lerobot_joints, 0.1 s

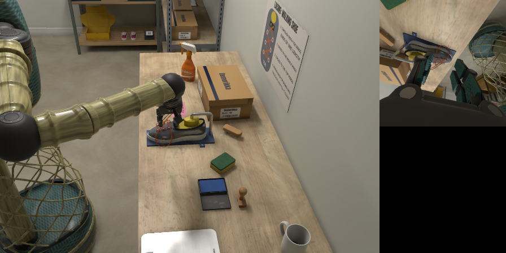R joints 81 111 92 118 -69 -68 -57, 446 -618 242, 23 37 -90, -85 53 0, 50. Torso joints 777. Base. Camera -181 -1414 1032, 53 57 -63, 75 -66 4
{"j1.pos": 80.9, "j2.pos": 111.4, "j3.pos": 92.2, "j4.pos": 117.8, "j5.pos": -68.7, "j6.pos": -67.7, "j7.pos": -56.8, "grip.pos": 44, "t1.pos": 776.9, "forward.pos": 0.0, "left.pos": 0.0, "turn_left.pos": 0.0}

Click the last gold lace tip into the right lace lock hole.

{"j1.pos": 80.9, "j2.pos": 111.4, "j3.pos": 92.0, "j4.pos": 117.5, "j5.pos": -68.6, "j6.pos": -67.8, "j7.pos": -57.2, "grip.pos": 44, "t1.pos": 776.9, "forward.pos": 0.0, "left.pos": 0.0, "turn_left.pos": 0.0}
